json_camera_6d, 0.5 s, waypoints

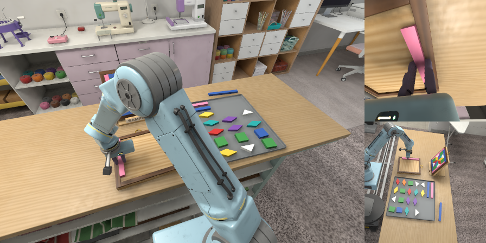R -260 160 694, 0 71 70, -94 25 -24, 18. Base. Head -17 45. Camera 1506, 0 -71 -71
{"arm": {"position": [-0.260, 0.160, 0.694], "rotation": [0.347, 0.658, -0.669, -0.938, 0.246, -0.244], "gripper": 0.018}, "base": [0.000, 0.000, 0.000], "head": [-0.297, 0.784]}

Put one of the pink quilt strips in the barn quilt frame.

{"arm": {"position": [-0.260, 0.160, 0.694], "rotation": [0.347, 0.658, -0.668, -0.938, 0.246, -0.244], "gripper": 0.033}, "base": [0.000, 0.000, 0.000], "head": [-0.298, 0.784]}
